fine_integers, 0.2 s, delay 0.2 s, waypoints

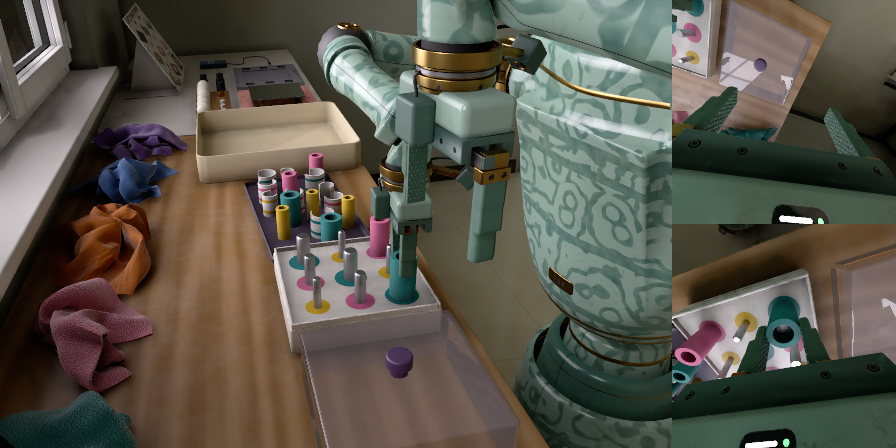R 449 -12 107, 0 -1 -100, 20 98 -1, 38. L 528 229 309, 0 0 -100, 0 100 0, 110. Base. Camera 774 638 552, -29 -83 -47, -94 34 -2
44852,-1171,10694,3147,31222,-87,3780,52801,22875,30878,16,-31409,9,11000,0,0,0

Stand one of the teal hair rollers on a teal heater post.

44818,-1181,10459,3035,31303,-144,4780,52761,22859,30890,16,-31418,8,11000,28,52,-1
